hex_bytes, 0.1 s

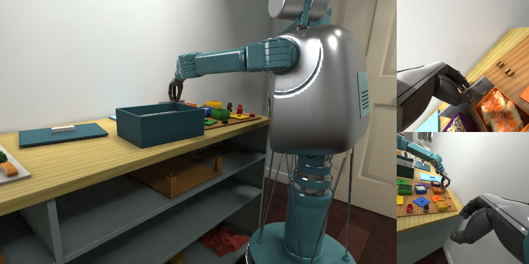R 343 26 1553, -17 95 -28, -98 -15 11, 48, tips 15 15 124, 21 78 126, 4 78 125. L -118 197 1352, -4 100 4, 65 6 -76, 13, tips 15 -33 125, 24 -61 126, 6 -61 126. Base. Camera 1068, 1 27 96, 100 -2 0

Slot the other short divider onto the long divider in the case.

8008008008008008007F4800800800800800800800800800801802816800800800FCB8007EE8007FA818801800813800800800800
